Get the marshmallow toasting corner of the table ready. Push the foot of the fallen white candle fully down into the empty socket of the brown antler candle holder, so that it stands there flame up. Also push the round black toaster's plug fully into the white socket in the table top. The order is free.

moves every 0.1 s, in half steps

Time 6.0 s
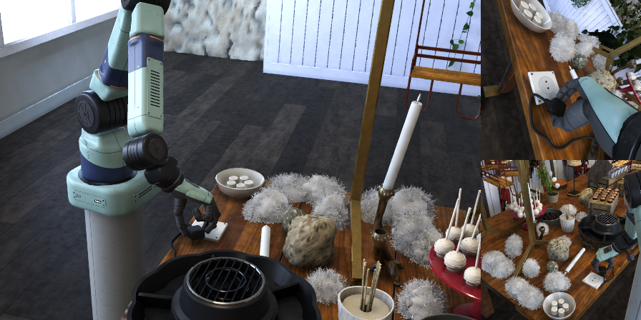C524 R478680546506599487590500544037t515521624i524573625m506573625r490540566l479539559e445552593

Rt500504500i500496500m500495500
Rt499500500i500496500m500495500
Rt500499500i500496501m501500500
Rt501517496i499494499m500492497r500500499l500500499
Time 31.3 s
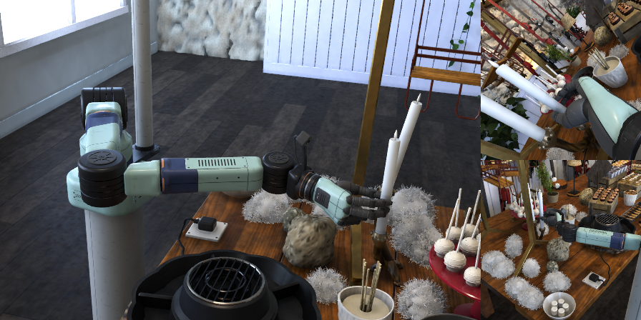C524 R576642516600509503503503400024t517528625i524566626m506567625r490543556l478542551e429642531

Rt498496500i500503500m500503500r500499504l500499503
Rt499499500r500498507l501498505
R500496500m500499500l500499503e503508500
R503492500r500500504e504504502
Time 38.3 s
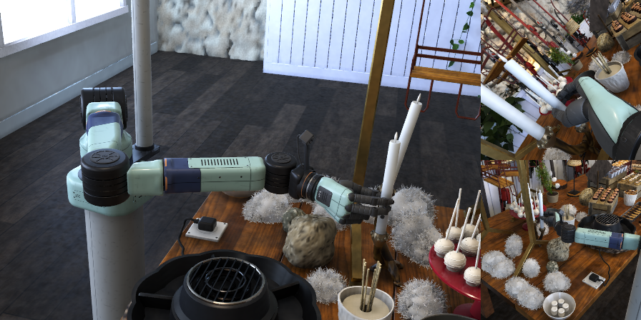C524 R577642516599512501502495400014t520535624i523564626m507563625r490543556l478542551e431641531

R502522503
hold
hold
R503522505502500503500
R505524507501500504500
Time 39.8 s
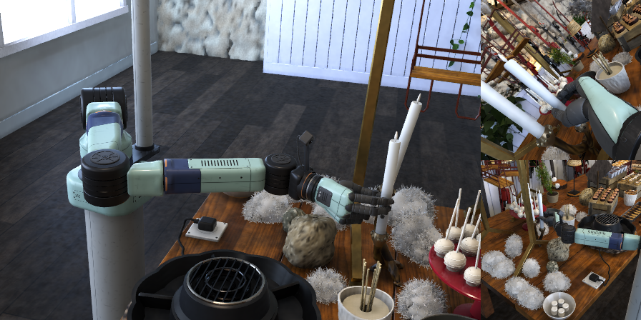C524 R577642516599512501502493400014t520535624i523564626m507563625r490543556l478542551e431642531

R502530503504500502500
hold
R505530507503498505500
R505528507
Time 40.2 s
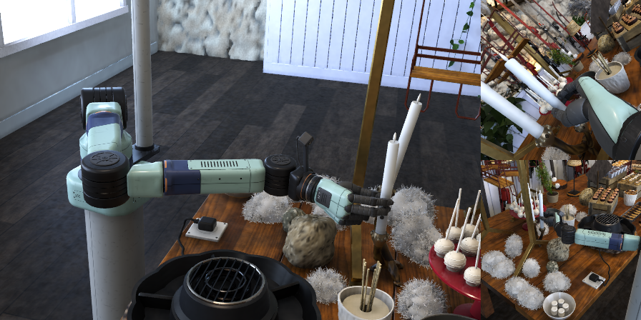C524 R577643516599511501502493400014t520535624i524564626m507564625r490543556l478542551e430642531

hold
hold
R503528505502500503500
hold
R506530505503500505500
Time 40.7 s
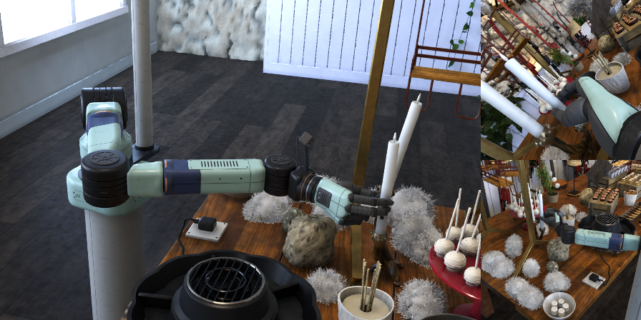C524 R577643516599512501502492400014t521535624i524564626m507564625r490543556l478542551e430642531

R506530505
R506530505
R505530507502498506500
R505530507
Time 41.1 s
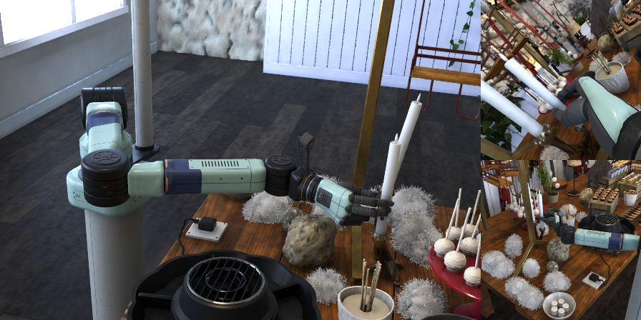C524 R577643516599513501502492400014t521535624i524564626m507564625r490543556l478542551e431642531

hold
R503528505
R503528505504500502500
hold
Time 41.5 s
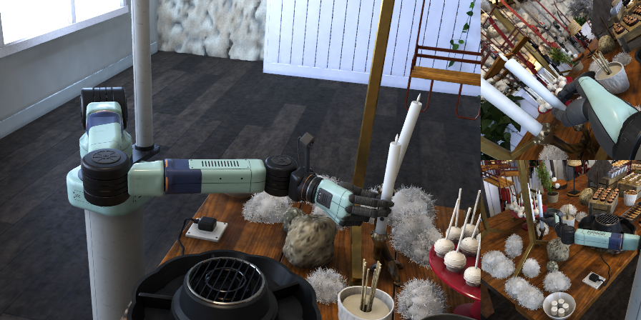C524 R577644516599513501502492400014t521535624i524564626m507564625r490543556l478542551e431641531

R503526505
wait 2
R503528505504498502500
R501530504504498499500
R501532504
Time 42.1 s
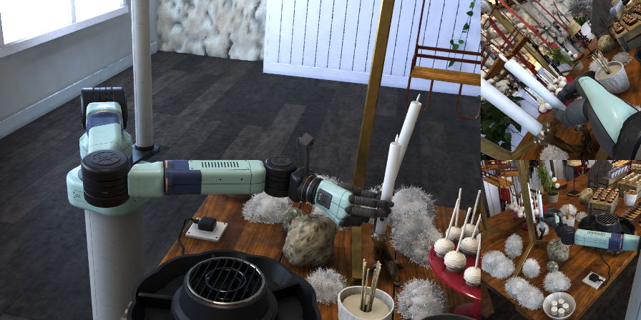C524 R577644516599512501502492400014t521535624i524564626m508564625r490543556l478542551e431642531

R501532504
R503532505
R503532505
hold
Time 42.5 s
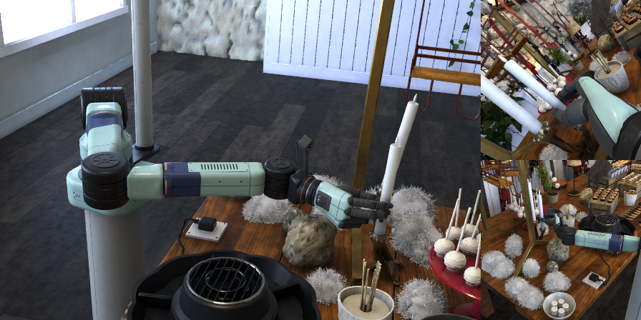C524 R577645516599512501502492400014t521535624i524564626m508564625r490543556l478542551e430643531

hold
hold
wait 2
R505524507504500499500
R505522507505500497500
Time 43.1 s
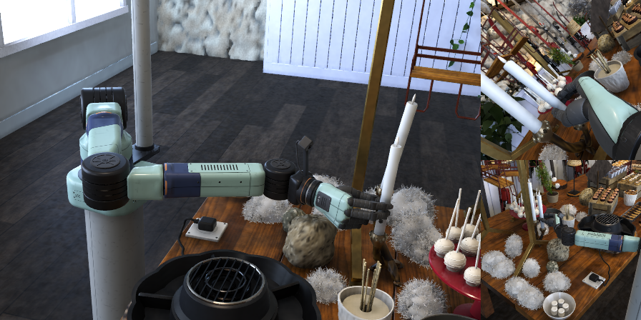C524 R577645516599511501502492400014t520535624i524564626m508564625r490543556l478542551e430644531

R505520507504500495500
R503518508504498495500
R503518508505498497500
hold
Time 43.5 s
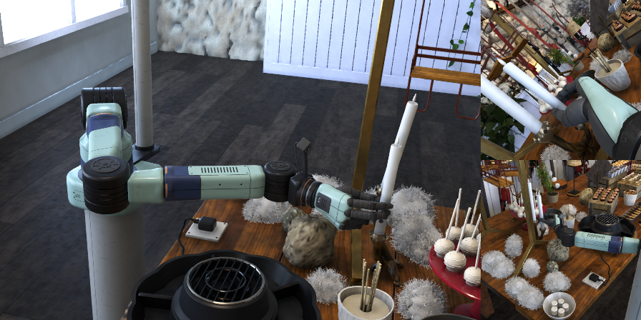C524 R577645516600508501501493400014t520535624i523564626m507564625r490543556l478542551e431646532

hold
R503518505
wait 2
R503514505
R503512505
R503510505
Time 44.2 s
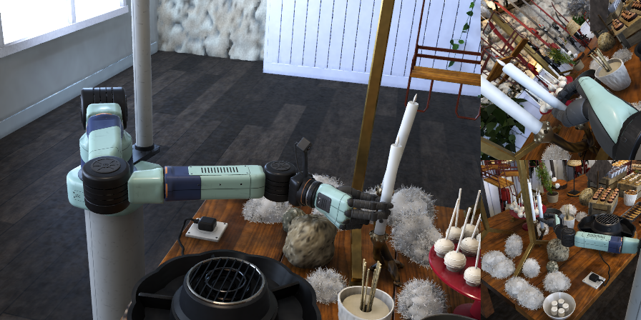C524 R577645517600508501502493400014t519535624i523564626m507564625r490543556l478542551e431646532

R502508503
R502506503
R501506504
hold
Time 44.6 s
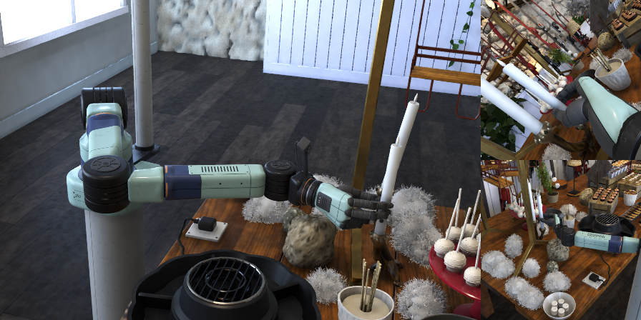C524 R577644517600508501502494400014t518535624i523564626m507564625r490543556l478542551e431645532

hold
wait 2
R501504502
R502502499
R502500499
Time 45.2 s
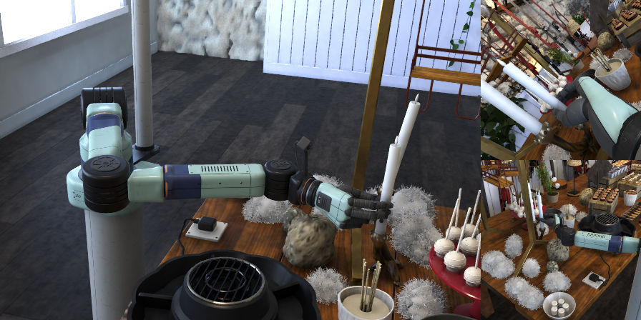C524 R577644517600508501502494400014t518535624i523564626m507564625r490543556l478542551e431645531

hold
hold
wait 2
R498504501500500497500
R498508501
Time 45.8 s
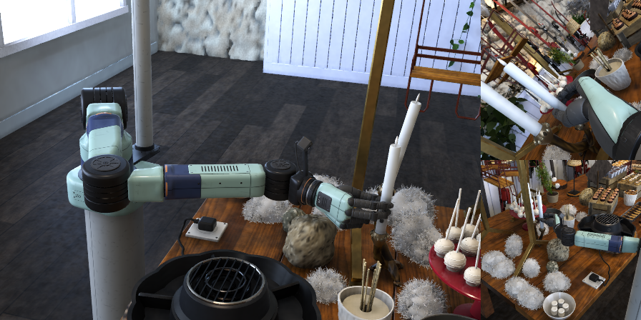C524 R577644517600508502502494400014t518535624i523564626m507563625r490543556l478542551e431645531

R498514504501500494500
R499518506
R502520506t503531485i498479492m499484493
R502522506e501526504
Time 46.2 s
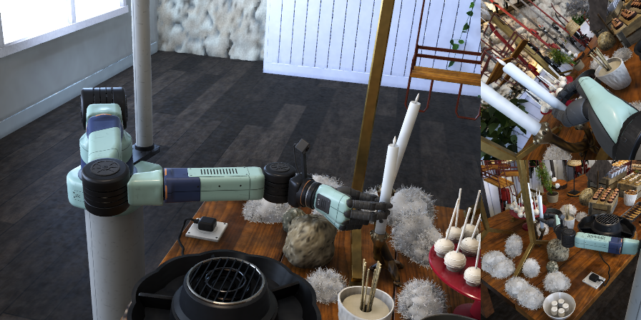C524 R577645517600506501502494400014t520535624i524564626m508564625r490543556l478542551e430647532

R502524506
R502524506
R503524505t499531485
hold
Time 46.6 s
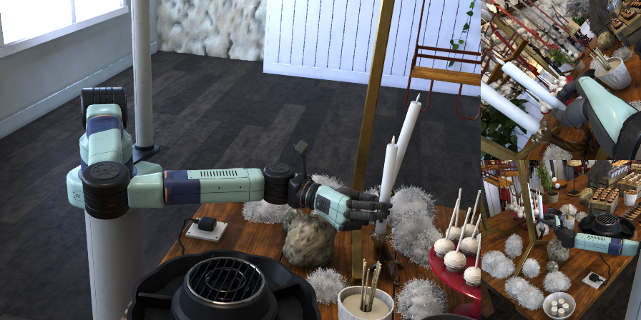C524 R577645517600505501502493400014t520535624i525564626m508564625r490543556l478542551e430649532

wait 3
R502524503
R502526503504500502500
R502528503506500501500
hold
R504528502
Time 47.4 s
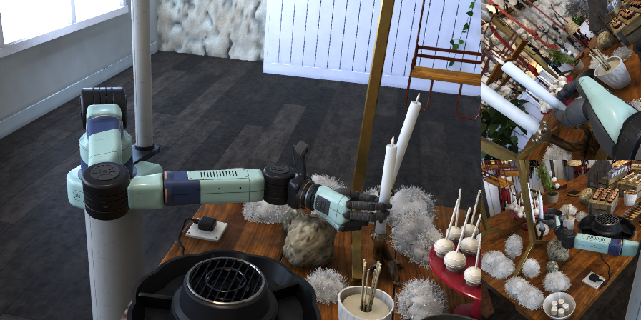C524 R577645517600505501501494400014t521535624i525564626m508564625r490543556l478542551e430650532

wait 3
R503528505
hold
hold
R505528504
hold
hold
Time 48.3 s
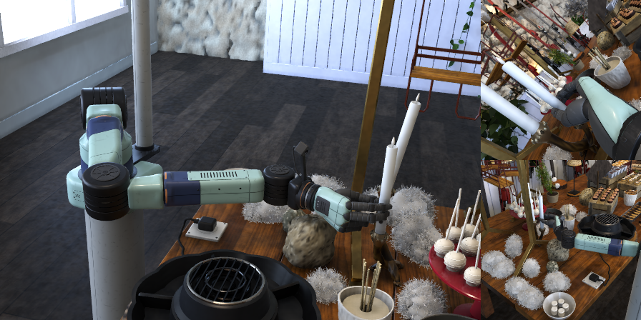C524 R577646517600504501501494400014t521535624i525564626m508564625r490543556l478542551e430650532

hold
R503520505
R502510503
R503504500
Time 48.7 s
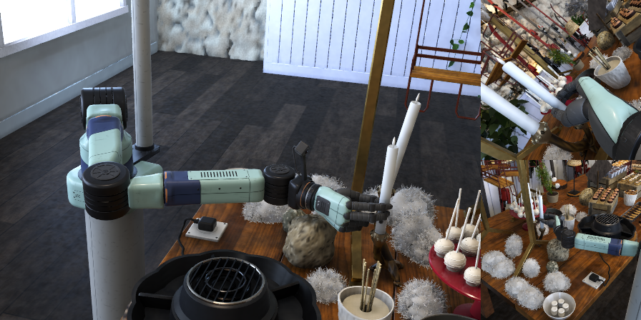C524 R577645517600505501501494400014t521535624i525564626m508564625r490543556l478542551e430650532

R503498500
hold
R500500500t500524490i497484495m498488495
R502502499t500509498i499495499m499496499
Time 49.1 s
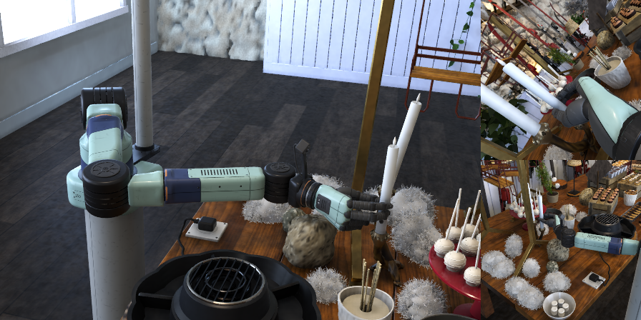C524 R577645517600506501501495400014t519534624i524564626m507564625r490543556l478542551e431648532

R500502497t501499500i500501500m501501500
R496502498t501497500i501504500m501503500
R489500498t501495499i500506499m501506500
R476498497t498488500i500510499m499512500r500500503l500500503
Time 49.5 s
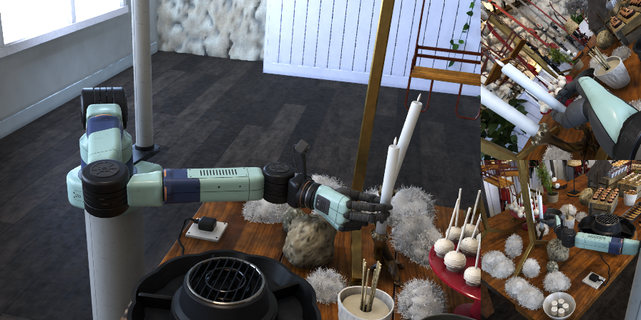C524 R576645516600506501502496400024t520530624i524568626m508568625r490543556l478542551e430648532

R464494498t496488500i500506499m499507500r500498506l501498505
R449490497t496493500m499502500r500496505l501497506
R437484498t497494500i500504500m499503501r500498505l500498503e437492491
R422478494t499494500i500506500m499506500r500500503l500500502e423490491
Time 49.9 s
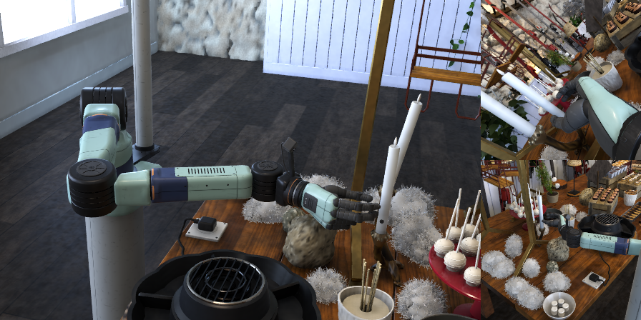C524 R568644516600506501501496400041t516519624i524575625m507575625r490540562l478539557e423647530

R414472492m499506500r500501503l500500502e413486491
R404468489t500485500i500514500m500515500r500500502e402480493
R400468490t500484500i500516500m500516500r500500502e397476497
R403470490r500499501l501500501e401476502
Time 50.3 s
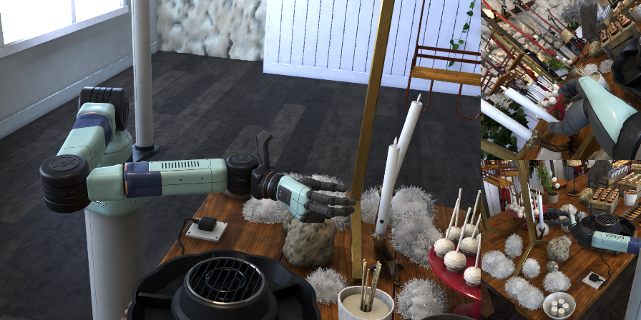C524 R554639514600505501501496400072t515504624i524591626m506591625r490541565l478539559e410645529

R411474492e410478505
R432478494e429482506
R450484496e447486505
R472490498e469492505
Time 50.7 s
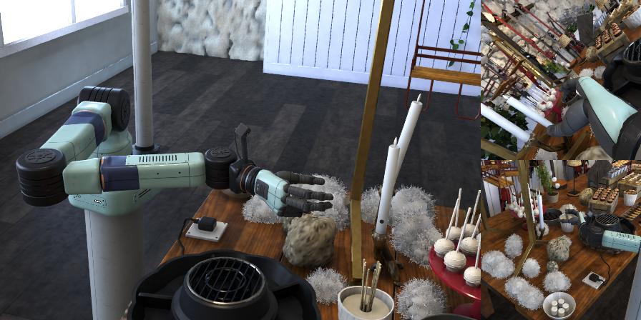C524 R543636513600506501501496400080t515500624i524594625m506594625r490540566l479539559e397642530

Re482496503
R494498499
hold
hold
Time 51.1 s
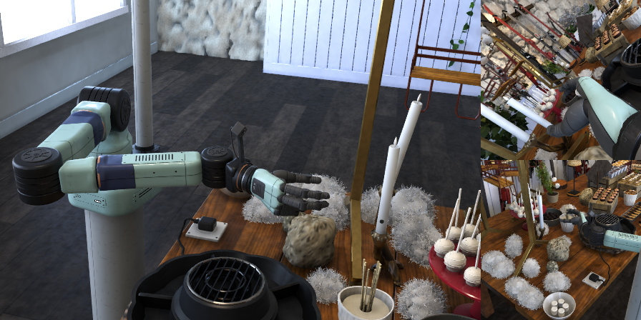C524 R542635513600506501502496400080t515500624i524594625m506594625r490540566l479539559e395641530

hold
hold
hold
hold
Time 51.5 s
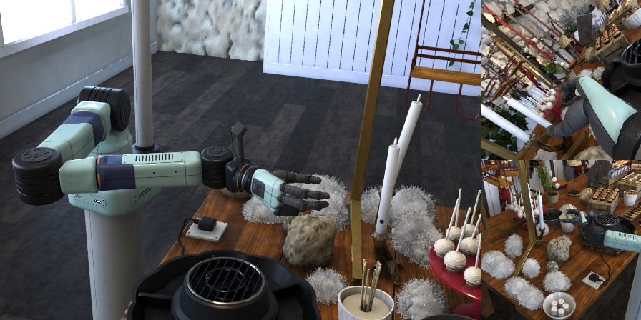C524 R542635513600506501502496400080t515500624i524594625m506594625r490540566l479539559e395641530

hold
hold
hold
hold
